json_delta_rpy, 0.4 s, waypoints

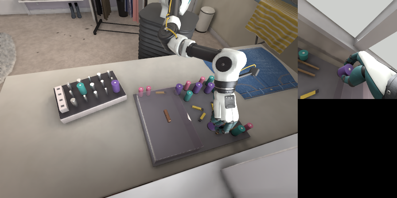R 439 -761 168, 0 0 -100, 57 -82 0, 30, tips 15 24 124, 24 68 125, 6 69 125, -10 43 56, -22 42 51. Base. Camera 269 -1089 621, -19 55 -82, 91 42 8

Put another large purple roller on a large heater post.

{"arm": {"position": {"x": -2.0, "y": -0.3, "z": 1.7}, "rotation": {"roll": 0.1, "pitch": -0.2, "yaw": -0.1}, "grip": 0.16, "thumb": {"thumb_x": 2.1, "thumb_y": 21.4, "thumb_z": -6.0}, "index": {"index_x": -1.5, "index_y": -10.8, "index_z": -3.0}, "middle": {"middle_x": -0.2, "middle_y": -9.1, "middle_z": -3.0}, "ring": {"ring_x": -0.3, "ring_y": -0.4, "ring_z": 0.1}, "little": {"little_x": 0.5, "little_y": -0.3, "little_z": 0.3}}, "base": {"forward": -18.5, "left": 11.2, "turn_left": -8.4}}
